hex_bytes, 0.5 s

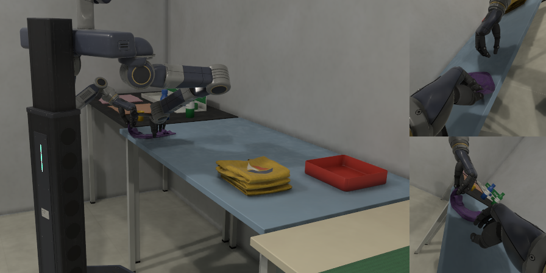R -216 516 2042, -6 91 42, -13 -42 90, 20, tips 15 29 124, 21 64 125, 4 65 125, -13 65 122, -28 67 109. L -338 510 2156, 22 97 -4, -96 22 16, 0, tips 14 -39 125, 22 -51 126, 4 -50 126, -12 -47 121, -27 -49 109. Base. Camera 564, 1 25 97, 100 -2 0

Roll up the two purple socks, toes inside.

800800800800800800C998008008008008008008008008008008008008008008007FE7DE7F77257FC803FFF800800800800800800800800800800800800800800800800800800
